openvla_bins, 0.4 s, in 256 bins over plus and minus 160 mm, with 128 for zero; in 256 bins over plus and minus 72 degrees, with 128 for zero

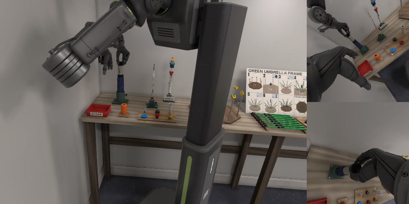R -203 -241 1255, -17 96 21, 53 -9 85, 28, tips 14 19 104, 20 60 105, 5 59 105, -8 33 50, -18 33 45. L -214 -149 939, -6 92 39, -6 39 -92, 81, tips 13 11 103, 20 -89 104, 5 -90 105, -8 -34 55, -18 -33 50. Base. Camera 545, 6 -92 -39

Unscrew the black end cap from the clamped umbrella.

128 128 129 130 95 114 41 127 128 128 128 128 128 128 128 128 128 129 127 128 129 127 128 128 128 128 128 128 255 128 128 128 128 128 128 128 128 128 128 128 128 128 128 128 128 128 128
